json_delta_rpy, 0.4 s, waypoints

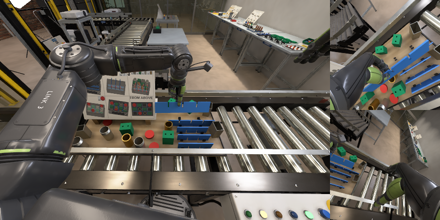R 403 -295 435, 0 0 -100, 100 0 0, 96, tips 15 -12 123, 21 106 124, 4 106 125, -13 107 122, -28 104 102. L 500 14 188, -39 -5 -92, -91 -12 40, 0, tips 16 -39 125, 24 -55 125, 7 -54 126, -10 -43 56, -22 -41 51. Base. Head 10 47. Camera 102 12 557, 67 12 -73, 17 -98 0

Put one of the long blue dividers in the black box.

{"right": {"position": {"x": 0.2, "y": 0.1, "z": 0.0}}, "left": {"position": {"x": -11.1, "y": 10.1, "z": 8.6}, "rotation": {"roll": -0.8, "pitch": 4.6, "yaw": -0.5}, "thumb": {"thumb_x": 1.3, "thumb_y": -14.7, "thumb_z": -5.1}, "index": {"index_x": -0.9, "index_y": 6.1, "index_z": -2.1}, "middle": {"middle_x": -1.2, "middle_y": 9.3, "middle_z": -4.7}, "ring": {"ring_x": -0.1, "ring_y": -0.3, "ring_z": -0.2}, "little": {"little_x": 0.4, "little_y": 0.0, "little_z": 0.0}}, "base": {"forward": -0.1, "left": 0.1, "turn_left": 0.0}}
